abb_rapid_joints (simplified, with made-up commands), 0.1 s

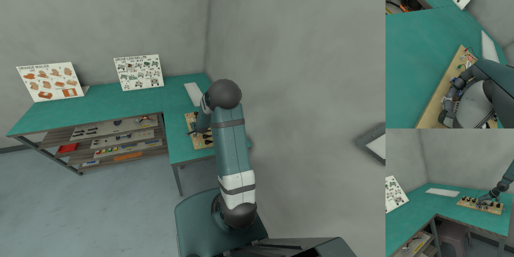R joints 2 37 120 -16 1, 585 0 10, 3 1 -100, 100 -4 3, 0, tips 17 36 106, 19 54 108, 7 44 66. Torso joints 618. Base. Head -14 49. Camera 15 154 747, 64 -16 -75, -25 -97 0
MoveAbsJ [1.7,37.3,120.3,-16.2,0.7], v10, fine, tool0;
g_MoveTo 0.0;
Set_thumb [17.3,35.7,106.1];
Set_index [19.4,53.8,107.6];
Set_middle [6.6,43.7,65.8];
Set_torso [617.7];
Set_base [0.0,0.0,0.0];
Set_head [-14.4,49.0];

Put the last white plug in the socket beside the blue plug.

MoveAbsJ [1.5,37.4,120.4,-16.6,1.1], v20, fine, tool0;
Set_thumb [18.3,40.7,104.1];
Set_index [20.4,48.8,105.6];
Set_middle [6.6,44.7,65.7];
Set_base [0.1,0.0,0.0];
